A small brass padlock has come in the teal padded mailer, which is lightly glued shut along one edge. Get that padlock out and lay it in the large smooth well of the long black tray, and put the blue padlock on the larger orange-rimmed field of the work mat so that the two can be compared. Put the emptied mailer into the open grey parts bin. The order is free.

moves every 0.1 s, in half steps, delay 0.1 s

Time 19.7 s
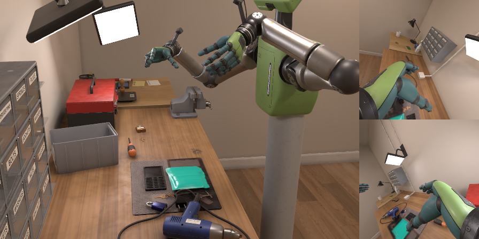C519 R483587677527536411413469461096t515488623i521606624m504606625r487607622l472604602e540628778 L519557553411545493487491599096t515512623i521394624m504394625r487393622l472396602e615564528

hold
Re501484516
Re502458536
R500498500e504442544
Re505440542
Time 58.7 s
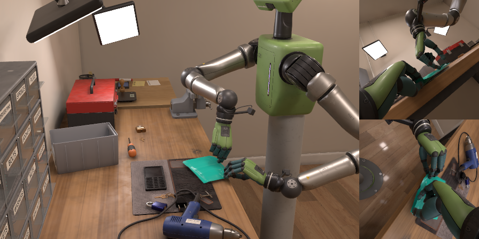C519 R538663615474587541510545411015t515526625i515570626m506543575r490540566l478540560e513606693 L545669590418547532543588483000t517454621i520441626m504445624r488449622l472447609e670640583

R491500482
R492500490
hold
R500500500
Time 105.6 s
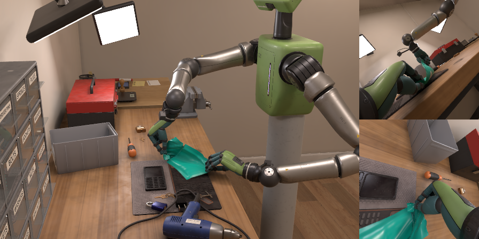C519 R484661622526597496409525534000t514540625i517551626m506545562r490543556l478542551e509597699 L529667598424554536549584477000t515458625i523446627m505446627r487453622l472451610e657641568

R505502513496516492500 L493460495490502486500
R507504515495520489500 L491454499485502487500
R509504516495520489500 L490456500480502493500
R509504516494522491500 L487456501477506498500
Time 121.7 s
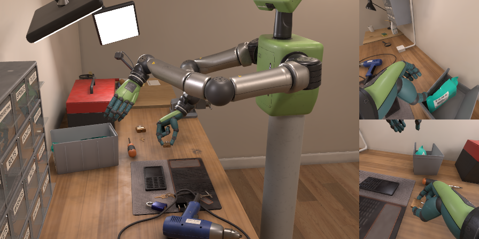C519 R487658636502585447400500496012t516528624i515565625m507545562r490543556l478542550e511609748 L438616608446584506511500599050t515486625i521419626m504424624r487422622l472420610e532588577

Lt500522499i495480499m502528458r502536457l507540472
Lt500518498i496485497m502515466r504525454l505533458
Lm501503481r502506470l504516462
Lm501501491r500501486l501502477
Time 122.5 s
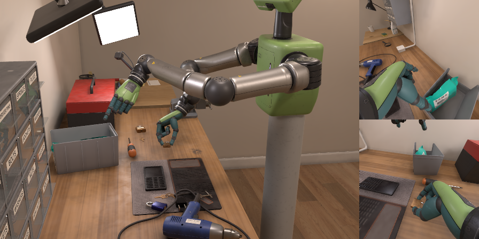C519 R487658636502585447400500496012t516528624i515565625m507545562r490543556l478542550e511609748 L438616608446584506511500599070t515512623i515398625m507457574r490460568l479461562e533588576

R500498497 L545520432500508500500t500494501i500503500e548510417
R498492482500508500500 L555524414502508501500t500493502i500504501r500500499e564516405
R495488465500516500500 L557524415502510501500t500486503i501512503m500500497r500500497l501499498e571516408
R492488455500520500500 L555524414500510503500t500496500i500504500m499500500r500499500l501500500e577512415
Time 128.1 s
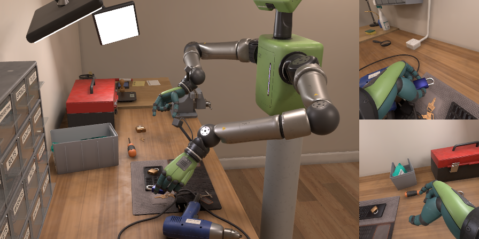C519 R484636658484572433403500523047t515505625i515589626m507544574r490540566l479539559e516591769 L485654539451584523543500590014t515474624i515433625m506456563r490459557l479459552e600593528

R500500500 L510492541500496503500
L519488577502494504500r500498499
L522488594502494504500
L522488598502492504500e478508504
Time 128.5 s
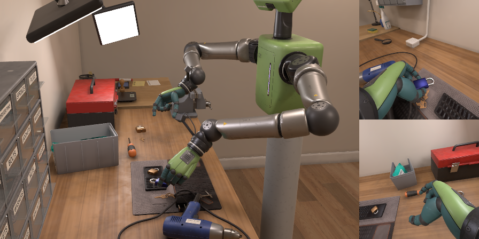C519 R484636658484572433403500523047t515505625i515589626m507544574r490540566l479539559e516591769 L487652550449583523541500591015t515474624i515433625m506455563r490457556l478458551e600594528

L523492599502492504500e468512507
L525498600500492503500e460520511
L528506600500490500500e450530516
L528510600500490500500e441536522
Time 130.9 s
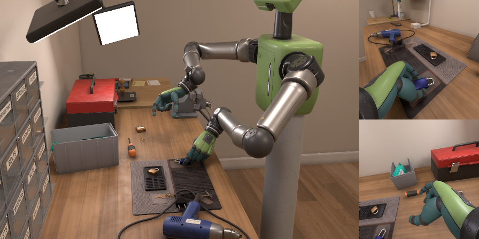C519 R484636658484572433403500524047t515505625i515589626m507544574r490540566l479539559e516591769 L506667616444582512520500598018t515476624i515431626m506455563r490457556l478458551e562624555

L500492500t500502500i500498500
L502476497502504501500t500508500i500492500m500501504r500502504l500501501
L503458492500508503500t500503500i500497500m500501506r500501504
L502448477501512506500t500506500i501494500r500503505l501502505
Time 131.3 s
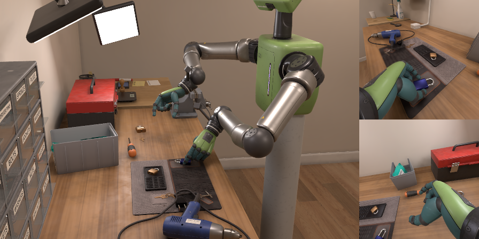C519 R484636658484572433403500524047t515505625i515589626m507544574r490540566l479539559e516591769 L507665616444582512521500598022t515478624i515428626m506455563r490457556l478459551e563623554

L500446458501514508500t500501500i501499500m500500506r500501505e539448444
L500446441503516509500t500507500i500494500m500500505r500501505l500501503e561438430
L499448431505514511500t500502500i500499500m500501505r500500504l500500502e579436428
L499452424505512511500t500507500i500494500l500500502e593436433
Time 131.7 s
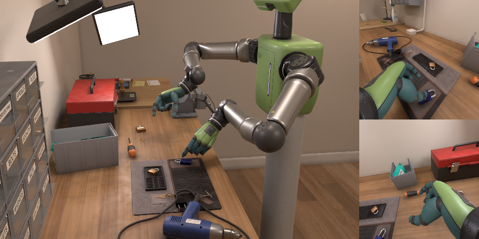C519 R484636658484572433403500523047t515505625i515589626m507544574r490540566l479539559e516591769 L506652606440578520533500595031t515484624i515422626m506456572r490460564l478461556e575609539

L501458422505510511500t500501500i500499500r500500502e601440443
L500462417504506512500t500507500i500493500l500500502e605442454
L502466413504504512500t500502500i500498500e606444464
L501468415505504511500t500507500i500493500e603446474
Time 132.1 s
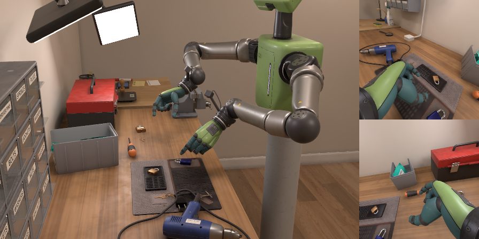C519 R484636658484572433403500523047t515505625i515589626m507544574r490540566l479539559e516591769 L506643589436572526538500592037t515489624i515417626m506457574r490460566l478461558e597597529

L500468420505502511500t500507500i500493500l501500501e592450484
L501480450504502508500t500506500
L500494483
hold
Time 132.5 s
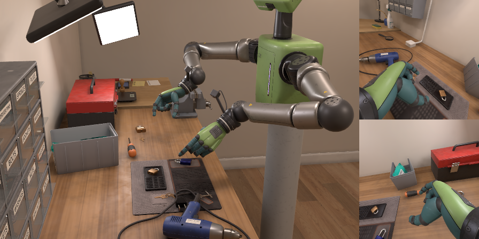C519 R484636658484572433403500523047t515505625i515589626m507544574r490540566l479539559e516591769 L506637575432567530540500591048t515496625i515410626m506457574r490460566l479461559e610590527

hold
hold
hold
hold
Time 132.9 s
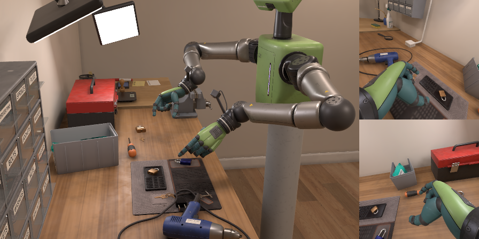C519 R484636658484572433403500524047t515505625i515589626m507544574r490540566l479539559e516591769 L506637575432567530540500591049t515497624i515410626m506457574r490460566l479461559e610590527

hold
hold
hold
hold
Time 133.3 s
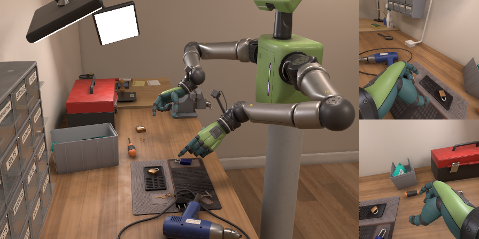C519 R484636658484572433403500524047t515505625i515589626m507544574r490540566l479539559e516591769 L506637575432567530540500592049t515497624i515410626m506457574r490460566l479461559e610590527

hold
hold
hold
hold
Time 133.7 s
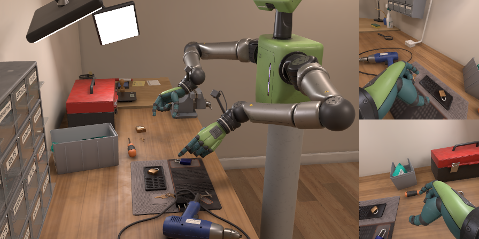C519 R484636658484572433403500524047t515505625i515589626m507544574r490540566l479539559e516591769 L506637575432567530540500592049t515497624i515410626m506457574r490460566l479461559e610590527

done
